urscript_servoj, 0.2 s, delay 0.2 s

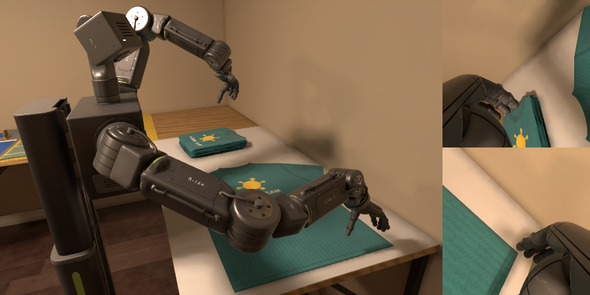R joints 61 42 -61 67 53 -55 25, 675 -310 75, 0 0 -100, 100 0 0, 81, tips 13 -10 103, 18 89 104, 3 90 105, -11 90 102, -24 88 86. L joints 162 16 -147 112 110 -75 76, 460 204 374, -20 35 -92, -89 -46 2, 69, tips 13 1 105, 18 -80 106, 3 -82 105, -10 -81 102, -24 -81 89. Torso joints 732. Base. Camera 109 -819 601, 28 89 -37, 95 -31 -5
servoj([1.0705, 0.7309, -1.0653, 1.1707, 0.9235, -0.9612, 0.4302]) # right
rq_move(0) # right
set_thumb([0.013, -0.010, 0.103]) # right
set_index([0.018, 0.089, 0.104]) # right
set_middle([0.003, 0.090, 0.105]) # right
set_ring([-0.011, 0.090, 0.102]) # right
set_little([-0.024, 0.088, 0.086]) # right
servoj([2.8244, 0.2871, -2.5585, 1.9485, 1.9268, -1.3140, 1.3348]) # left
rq_move(36) # left
set_thumb([0.013, 0.001, 0.105]) # left
set_index([0.018, -0.080, 0.106]) # left
set_middle([0.003, -0.082, 0.105]) # left
set_ring([-0.010, -0.081, 0.102]) # left
set_little([-0.024, -0.081, 0.089]) # left
set_torso([0.732])
set_base([0.000, 0.000, 0.0000])

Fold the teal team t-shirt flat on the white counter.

servoj([1.0708, 0.7312, -1.0654, 1.1715, 0.9235, -0.9624, 0.4305]) # right
servoj([2.5955, 0.4410, -2.5648, 1.9261, 1.6431, -1.1610, 1.3772]) # left
rq_move(38) # left
set_thumb([0.012, 0.001, 0.105]) # left
set_middle([0.003, -0.081, 0.105]) # left
set_ring([-0.010, -0.080, 0.102]) # left
